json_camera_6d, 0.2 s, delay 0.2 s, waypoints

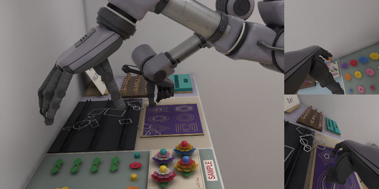R 52 37 1436, 2 94 34, 49 -30 81, 15, tips 15 25 108, 23 68 109, 5 43 74, -11 40 66, -27 37 59. L -94 23 679, 7 95 30, 97 -13 19, 96, tips 15 12 123, 26 -105 124, 5 -106 125, -16 -106 122, -40 -102 103. Base. Camera 500, -7 -95 -30
{"right": {"position": [0.052, 0.037, 1.436], "rotation": [-0.869, -0.155, 0.470, 0.495, -0.302, 0.815], "gripper": 0.015, "thumb": [0.015, 0.025, 0.108], "index": [0.023, 0.068, 0.109], "middle": [0.005, 0.043, 0.074], "ring": [-0.011, 0.040, 0.066], "little": [-0.027, 0.037, 0.059]}, "left": {"position": [-0.094, 0.023, 0.679], "rotation": [-0.222, -0.277, 0.935, 0.973, -0.128, 0.193], "gripper": 0.096, "thumb": [0.015, 0.012, 0.123], "index": [0.026, -0.105, 0.124], "middle": [0.005, -0.106, 0.125], "ring": [-0.016, -0.106, 0.122], "little": [-0.040, -0.102, 0.103]}, "base": [0.000, 0.000, 0.000]}

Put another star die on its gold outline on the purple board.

{"right": {"position": [0.016, 0.071, 1.351], "rotation": [-0.595, -0.213, 0.775, 0.801, -0.232, 0.552], "gripper": 0.023, "thumb": [0.015, 0.020, 0.109], "index": [0.024, 0.073, 0.110], "middle": [0.005, 0.043, 0.074], "ring": [-0.011, 0.040, 0.065], "little": [-0.027, 0.037, 0.059]}, "left": {"position": [-0.094, 0.022, 0.678], "rotation": [-0.223, -0.277, 0.935, 0.973, -0.129, 0.193], "gripper": 0.096, "thumb": [0.015, 0.012, 0.123], "index": [0.026, -0.105, 0.124], "middle": [0.005, -0.106, 0.125], "ring": [-0.016, -0.106, 0.122], "little": [-0.040, -0.102, 0.103]}, "base": [0.000, 0.000, 0.000]}
